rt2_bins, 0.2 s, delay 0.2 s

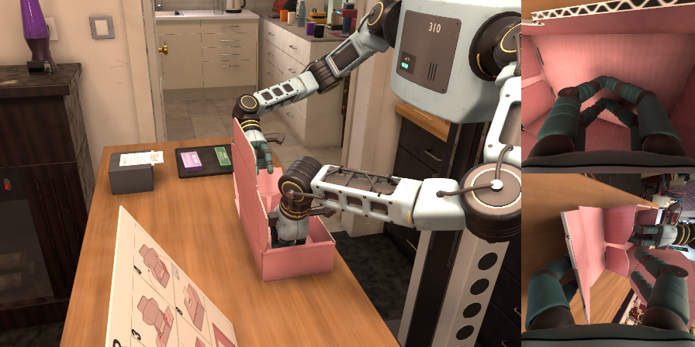R 431 -131 69, -1 83 -56, 0 56 83, 70, tips 18 -44 131, 19 43 131, -19 43 131, -19 -44 131. L 430 88 15, 0 -38 -93, 0 93 -38, 0, tips 18 2 128, 19 -6 131, -19 -6 131, -19 2 128. Base. Camera 660 804 570, -21 -87 -45, -97 23 1

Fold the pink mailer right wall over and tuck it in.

0 128 151 146 128 128 128 95 128 128 128 128 128 128 128 128 128 128 128 128 128 128 128 128 128 128 255 128 128 128 128 128 128 128 128 128 128 128 128 128 128 128
